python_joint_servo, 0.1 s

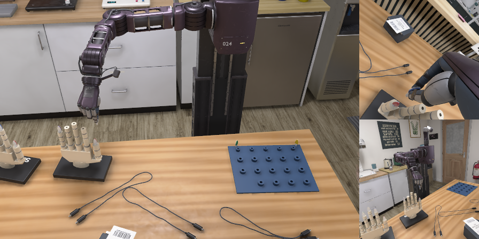R joints 84 90 -86 82 86 -52 6, 450 -544 1113, -1 0 -100, 98 -21 -1, 0, tips 13 33 105, 14 45 106, 6 37 56, -9 35 50, -18 34 45. Torso joints 794. Base. Camera 1410 -343 1877, -77 7 -63, 9 100 0
arm.servo_j([1.467, 1.565, -1.505, 1.438, 1.503, -0.903, 0.113])
arm.gripper.move(0.000)
arm.move_thumb(0.013, 0.033, 0.105)
arm.move_index(0.014, 0.045, 0.106)
arm.move_middle(0.006, 0.037, 0.056)
arm.move_ring(-0.009, 0.035, 0.050)
arm.move_little(-0.018, 0.034, 0.045)
torso.move(0.794)
base.move(0.000, 0.000, 0.000)

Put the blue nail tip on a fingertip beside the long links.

arm.servo_j([1.470, 1.549, -1.478, 1.294, 1.535, -0.917, 0.040])
arm.move_thumb(0.014, 0.041, 0.103)
arm.move_index(0.015, 0.038, 0.104)
arm.move_middle(0.006, 0.037, 0.057)
arm.move_little(-0.017, 0.034, 0.044)
